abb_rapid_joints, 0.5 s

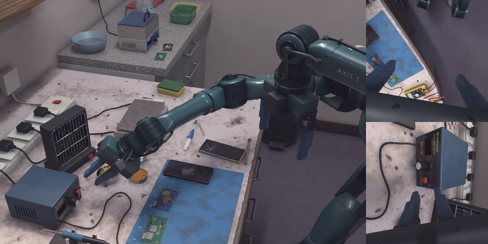R joints 76 35 -71 55 -143 60 -35, 735 -389 89, 65 -35 -68, 60 -31 74, 27. L joints 126 1 -95 72 125 -97 72, 411 -64 307, 0 0 -100, 0 100 0, 110. Torso joints 272. Camera 940 454 819, -41 -73 -55, -87 49 0
T_ROB_R: MoveAbsJ [75.6,34.8,-71.4,54.8,-143.0,60.3,-34.9], vmax, fine, tool0;
T_ROB_R: g_MoveTo 26.7;
T_ROB_L: MoveAbsJ [125.6,0.5,-94.8,71.5,125.2,-97.2,71.8], vmax, fine, tool0;
T_ROB_L: g_MoveTo 110.0;
Set_torso [271.6];

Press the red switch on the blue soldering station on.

T_ROB_R: MoveAbsJ [74.5,28.0,-72.3,44.0,-144.2,54.6,-35.1], vmax, fine, tool0;
T_ROB_R: g_MoveTo 0.0;
T_ROB_L: MoveAbsJ [125.6,0.4,-94.8,71.5,125.2,-97.2,71.9], vmax, fine, tool0;
